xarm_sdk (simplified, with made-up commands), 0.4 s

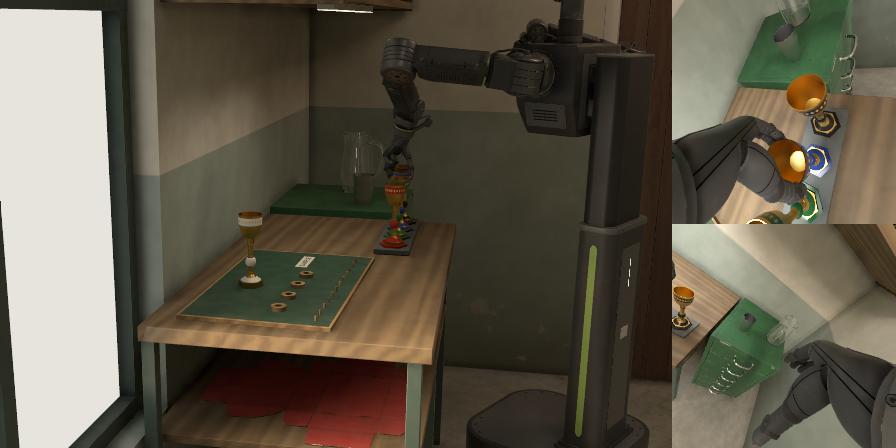R 441 -340 1184, 0 0 -100, 97 26 0, 81, tips 13 -10 103, 18 89 104, 3 90 105, -11 90 102, -24 88 86. L 486 136 945, -35 3 -94, -93 6 35, 51, tips 14 -8 105, 20 -72 105, 5 -72 105, -9 -36 47, -18 -35 43. Base. Camera -1011 2184 1394, 63 -74 -23, -76 -65 1
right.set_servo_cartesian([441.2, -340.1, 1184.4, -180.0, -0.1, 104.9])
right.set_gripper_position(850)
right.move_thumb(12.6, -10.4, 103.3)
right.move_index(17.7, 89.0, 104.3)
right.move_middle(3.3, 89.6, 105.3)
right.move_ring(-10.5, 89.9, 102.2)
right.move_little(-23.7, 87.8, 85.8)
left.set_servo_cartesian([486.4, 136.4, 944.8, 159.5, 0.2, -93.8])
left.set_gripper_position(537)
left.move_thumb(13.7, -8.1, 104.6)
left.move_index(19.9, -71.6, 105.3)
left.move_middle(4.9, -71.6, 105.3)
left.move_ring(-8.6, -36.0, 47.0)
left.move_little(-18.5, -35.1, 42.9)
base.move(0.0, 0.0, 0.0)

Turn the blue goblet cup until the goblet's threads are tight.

right.set_servo_cartesian([441.1, -340.3, 1184.4, -179.9, -0.1, 104.9])
right.move_thumb(12.5, -10.3, 103.3)
left.set_servo_cartesian([486.6, 137.9, 944.4, 159.6, 0.2, -159.1])
left.set_gripper_position(378)
left.move_thumb(12.6, -19.1, 103.7)
left.move_index(18.9, -66.6, 105.3)
left.move_middle(5.4, -67.4, 105.1)
left.move_ring(-8.6, -36.0, 48.0)
left.move_little(-18.0, -35.2, 43.4)
base.move(0.0, 0.1, 0.0)
